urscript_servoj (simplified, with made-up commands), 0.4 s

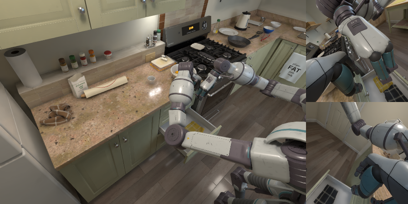R joints 67 42 -44 112 85 -80 -38, 615 -88 1014, 8 2 -100, -3 100 1, 32, tips 22 32 153, 30 84 154, 5 84 154. L joints 76 18 -48 89 75 -84 -34, 710 -85 1013, 1 0 -100, -2 100 0, 32, tips 21 -32 153, 30 -84 155, 6 -83 155. Torso joints 503. Base. Camera 178 750 1796, 54 -46 -71, -61 -79 4
right: servoj([1.1734, 0.7272, -0.7647, 1.9482, 1.4851, -1.4046, -0.6713])
right: rq_move(187)
right: set_thumb([0.022, 0.032, 0.153])
right: set_index([0.030, 0.084, 0.154])
right: set_middle([0.005, 0.084, 0.154])
left: servoj([1.3248, 0.3106, -0.8453, 1.5579, 1.3127, -1.4701, -0.5992])
left: rq_move(187)
left: set_thumb([0.021, -0.032, 0.153])
left: set_index([0.030, -0.084, 0.155])
left: set_middle([0.006, -0.083, 0.155])
set_torso([0.503])
set_base([0.000, 0.000, 0.0000])

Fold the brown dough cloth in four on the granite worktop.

right: servoj([1.1747, 0.7259, -0.7655, 1.9477, 1.4842, -1.4055, -0.6703])
right: rq_move(188)
right: set_middle([0.006, 0.085, 0.154])
left: servoj([1.3248, 0.3112, -0.8445, 1.5577, 1.3137, -1.4701, -0.6001])
left: set_thumb([0.021, -0.031, 0.153])
left: set_index([0.030, -0.084, 0.154])
set_base([0.021, 0.058, 0.0005])
